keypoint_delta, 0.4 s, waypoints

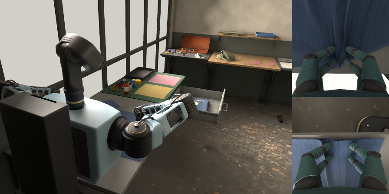R -3 756 1027, 0 100 0, -38 0 -93, 41, tips 19 -29 131, 19 28 130, -19 28 131, -19 -28 131. L -553 757 1252, 0 100 0, -38 0 -93, 22, tips 18 20 130, 19 -19 130, -19 -19 130, -19 18 130. Base. Camera 1512, 1 40 91, 100 -3 0

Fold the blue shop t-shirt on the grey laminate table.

R500503501485500461515500536t500525495i500468491m500468491r500532491 L500504500492499485505500515t500508501i500491501m500492501r500509501 B500500500
